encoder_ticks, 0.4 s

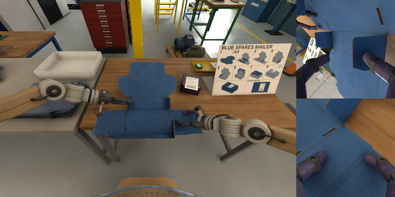R joints 41 54 -76 106 -11 -17 150, 444 -181 16, 57 56 -60, 70 -72 0, 59, tips 0 -38 146, 0 38 146. L joints 62 42 -75 85 -37 14 16, 479 108 96, 23 -81 -55, 45 59 -68, 53, tips 0 36 146, 0 -33 146. Torso joints 520. Base. Head 0 49. Camera 95 0 566, 66 0 -75, 0 -100 0
2512,2666,1178,3249,1925,1855,3758,59,0,-38,146,0,38,146,2749,2524,1197,3021,1622,2213,2233,53,0,36,146,0,-33,146,520,0,0,2048,2048,2602

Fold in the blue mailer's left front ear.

2510,2656,1173,3235,1919,1853,3754,65,0,-40,147,0,41,147,2668,2699,1260,3167,1631,2229,2359,52,0,35,146,0,-34,146,519,0,0,2048,2048,2603
